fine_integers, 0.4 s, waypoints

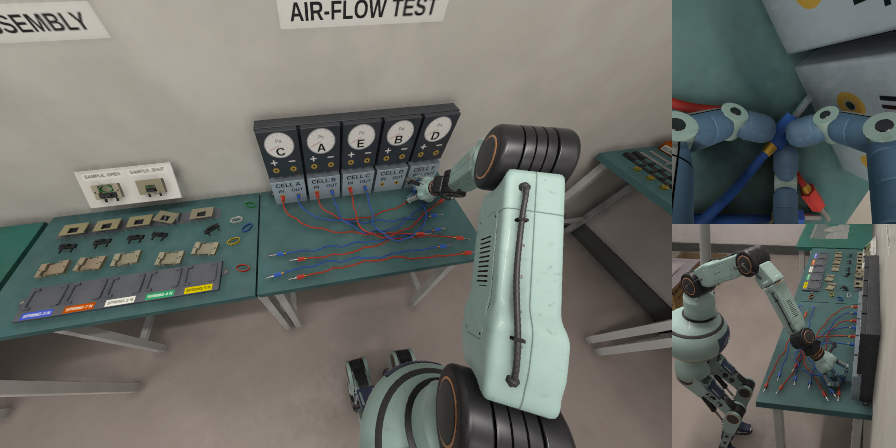R 636 -239 14, 63 4 -78, 44 -84 32, 11, tips 0 -15 132, 9 5 130, -11 8 132. Base. Head -10 54. Camera 46 197 693, 58 -10 -81, -17 -98 0
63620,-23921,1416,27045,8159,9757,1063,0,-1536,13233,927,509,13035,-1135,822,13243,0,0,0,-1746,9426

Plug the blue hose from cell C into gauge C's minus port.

63638,-23992,3014,27021,8151,9759,0,0,-1181,13024,720,422,12896,-682,451,12939,6,-4,-2,-1769,9402
